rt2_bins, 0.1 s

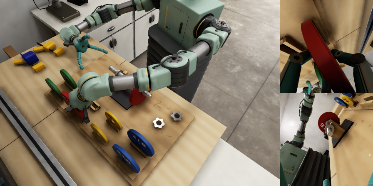R 529 -142 121, -26 97 0, 0 0 -100, 142, tips 0 -100 135, 86 50 135, -86 50 135. L 732 102 101, 33 -47 -82, 92 35 17, 22, tips 0 19 147, 17 -9 147, -17 -10 147. Base. Camera 720 585 738, -33 -49 -81, -83 55 1

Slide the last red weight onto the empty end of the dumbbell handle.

0 128 128 128 128 128 128 0 128 128 128 128 128 128 128 128 128 128 128 128 128 128 128 223 128 128 128 127 128 128 129 128 128 128 128 128
